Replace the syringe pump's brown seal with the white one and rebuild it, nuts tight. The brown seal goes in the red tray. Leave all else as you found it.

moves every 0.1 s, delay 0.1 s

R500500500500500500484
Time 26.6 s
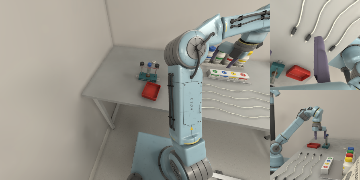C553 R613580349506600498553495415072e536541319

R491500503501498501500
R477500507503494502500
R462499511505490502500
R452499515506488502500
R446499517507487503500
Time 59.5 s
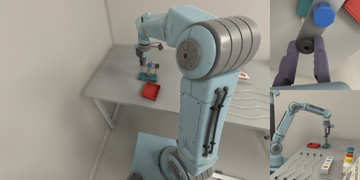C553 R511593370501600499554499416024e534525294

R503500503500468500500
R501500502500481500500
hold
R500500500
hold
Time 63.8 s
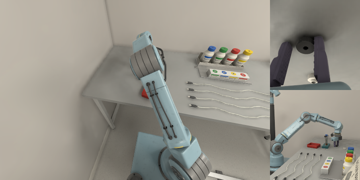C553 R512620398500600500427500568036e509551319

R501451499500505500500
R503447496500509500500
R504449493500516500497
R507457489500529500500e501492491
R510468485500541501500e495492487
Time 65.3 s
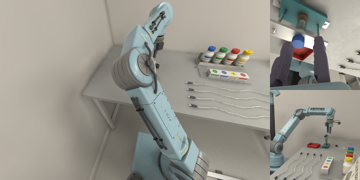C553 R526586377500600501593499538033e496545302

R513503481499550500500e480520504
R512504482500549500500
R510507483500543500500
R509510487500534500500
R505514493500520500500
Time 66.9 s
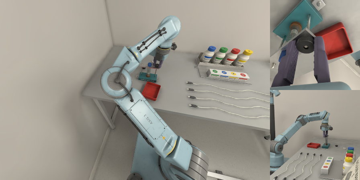C553 R533594366500600500577500436025e482563306

R501501501500495500500
R501501502500487500500
R501501503500477500500
R501501503500467500500
R501500504500456500500
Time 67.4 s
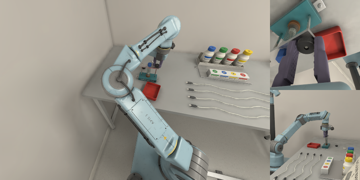C553 R533594367501600500587500451025e484560305

R501500505500448500500
R500500506500444500500
R499500506500444500500
R498500505500445500500
R497501505500445500500
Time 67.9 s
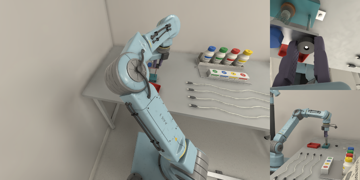C553 R533594370500600500590499543024e494544298

R496501504500445500500
R495501503500445500500e524482493
R495501502500445500500e523485494
R495501501500445500500e523486494
R495501500500445500500
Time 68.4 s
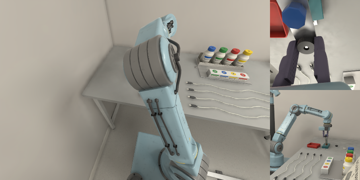C553 R531594371500600500519500598024e508533294

R495501499500446500500
R496501498500445500500
R496501497500444500500
R497501496500445500500e516493495
R498501496500445500500e514494495
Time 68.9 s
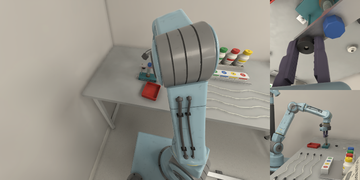C553 R528594370500600499418500558024e521527291

R500501496500445500500e515494496
R501501496500444500500e515494496
R502501496500444500500e514495496
R503501496500445500500e513496496
R503501497500447500500
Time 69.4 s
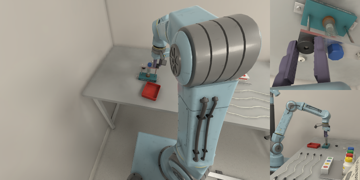C553 R528594367500600499405500467024e529523288

R504501498500447500490
R504501499500448500500
R505501500500449500500
R505501500500450500500
R505501501500450500500
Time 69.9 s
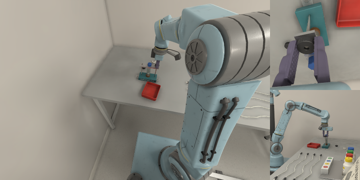C553 R531594365501600499486499401024e535522287

R504501502499450500500
R504501503499450500500e504501503
R504501503500453500500e503501503
R503501503500462500500
R501501502499474500500
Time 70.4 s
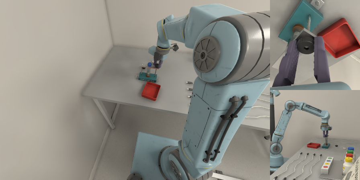C553 R533594366501600500565499424024e539521287

R501501501499488500500
hold
R500501500
hold
R500501500500500500510
R500501500500500500506
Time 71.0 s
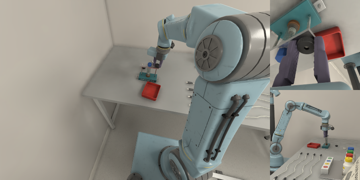C553 R534594367501600500586499448024e540521288

hold
hold
R500500500500502500503
R501500498500506500500
R501499497500514500500
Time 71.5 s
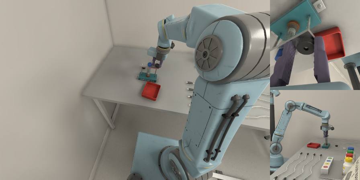C553 R534594367501600500585499447032e540521288

R499499496500526500500
R497500496500536500500
R496500496500544500500
R494500497500549500500
R493501499500550500500
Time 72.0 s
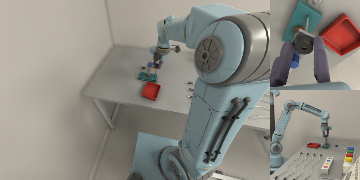C553 R533594365501600499546499411033e539521286

R493501500500550500500e489501500
R493500501500550500500e487501500
R493500502500549500500
R494500503500551500500
R495500504500552500500
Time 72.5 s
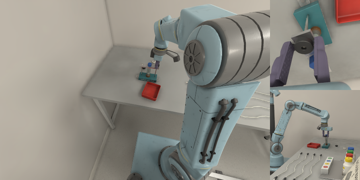C553 R529594364500600499464499407033e533522286

R495500506500553500500
R497500507500555500500e484506505
R498500507500556500500
R499500508500555500500
R502500508500555500500
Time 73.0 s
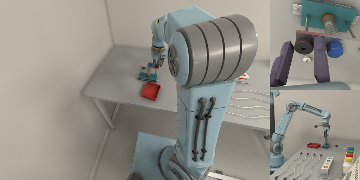C553 R527594368500600499400500491033e527524288

R503500507500555500500e482508507
R504500506500555500500e480509507
R505501506500555500500e481509507
R506500504500554500500e482510506
R507500503500554500500e480511506
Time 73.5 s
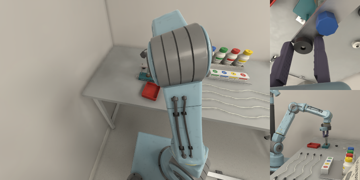C553 R529594371500600500442500582033e517528292

R507501501500555500500e479512506
R508501500500555500500e478514506
R507500498500554500500e477516506
R507500496500554500500e475517507
R506500495500554500500e475519507
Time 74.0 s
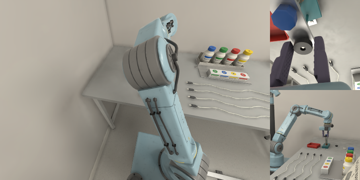C553 R532594372501600500541500591033e505535295

R505501494500555500500e475522508
R504501493500555500500e474524509
R502500493500555500500e474527510
R501500493500555500500
R499500493500555500500
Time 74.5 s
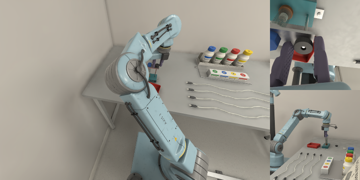C553 R535594368501600500599499510033e491548300

R497500494500547500500
R496501496500538500500
R497501498500524500500
hold
R501500500500502500500
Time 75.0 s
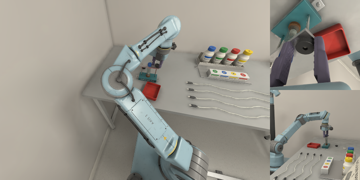C553 R533594366501600500577499437033e483561305

R501500500
R500500500500499500483
hold
hold
R500500500
